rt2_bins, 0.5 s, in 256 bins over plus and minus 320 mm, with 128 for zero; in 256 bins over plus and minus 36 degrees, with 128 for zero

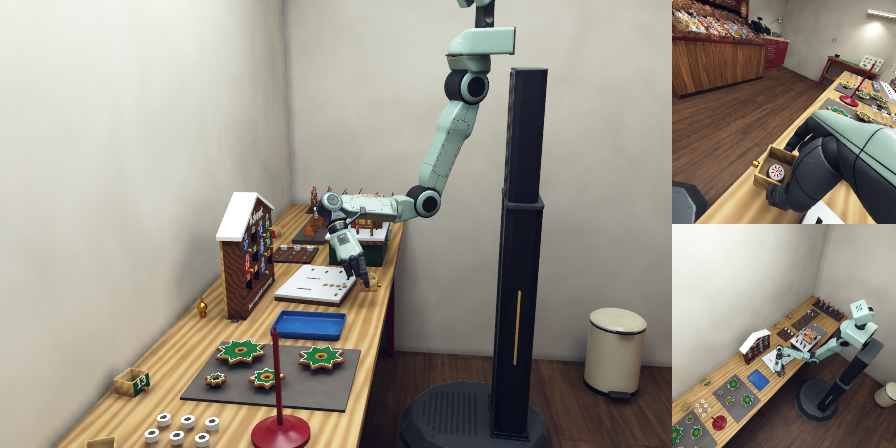R 371 354 940, -32 -10 -94, -31 95 0, 33, tips 19 20 148, 19 92 150, 8 54 76, -13 51 67. Base. Camera 80 2046 1611, 21 -94 -28, -98 -21 -2

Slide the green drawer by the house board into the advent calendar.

0 129 126 132 128 128 80 215 128 128 128 128 128 128 128 128 128 128 128 128 128 128 128
